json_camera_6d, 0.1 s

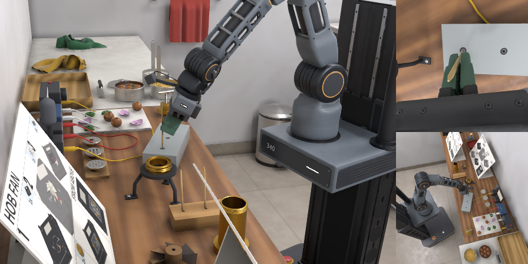R -76 -11 1249, -47 83 32, -3 -37 93, 3. Base. Camera 576, 3 -92 -38
{"arm": {"position": [-0.076, -0.011, 1.249], "rotation": [-0.883, -0.424, -0.200, -0.031, -0.373, 0.927], "gripper": 0.003}, "base": [0.000, 0.000, 0.000]}

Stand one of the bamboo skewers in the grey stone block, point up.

{"arm": {"position": [-0.076, -0.009, 1.250], "rotation": [-0.883, -0.424, -0.200, -0.031, -0.373, 0.927], "gripper": 0.000}, "base": [0.000, 0.000, 0.000]}
